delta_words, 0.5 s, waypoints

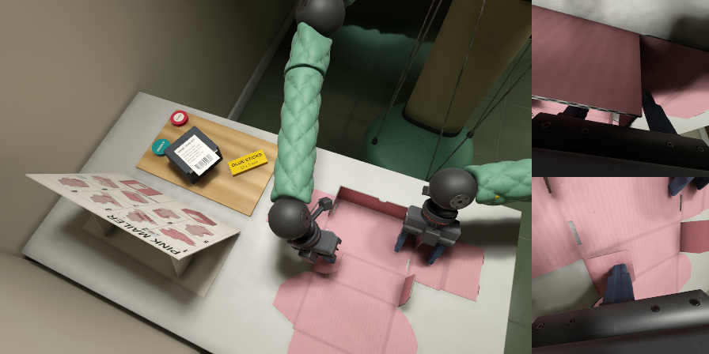R 83 836 193, 45 87 -20, 80 -50 -35, 0. L 292 853 205, -18 89 -42, 92 0 -40, 70. Base. Camera 1671, -8 89 45, 100 9 0

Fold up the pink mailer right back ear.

R right 5 down 12 near 3 tipaway 0 L down 13 near 1 tipnear 1 open 1 B500500500
